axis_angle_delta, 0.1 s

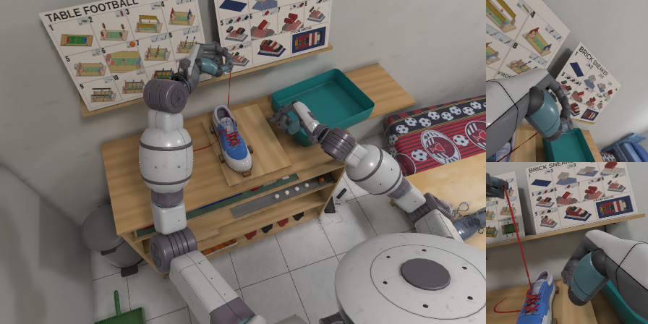R 808 -103 985, 52 63 -58, 85 -33 41, 0, tips 30 55 100, 26 60 154, 8 54 93. L 885 28 1231, 1 -96 -28, -100 0 -4, 0, tips 25 -49 134, 30 -64 136, 9 -55 78. Base. Camera 176 271 1826, 51 -20 -84, -37 -93 0

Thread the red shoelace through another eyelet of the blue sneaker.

right thumb: 0.0 0.0 0.0; index: 0.0 0.0 0.0; middle: 0.0 0.0 0.0
left position: 0.0 0.0 0.0; gripper: 0.0; thumb: 0.0 -0.9 -0.5; index: 0.0 0.9 -0.5; middle: 0.0 0.0 0.0
base: 0.0 0.0 0.0
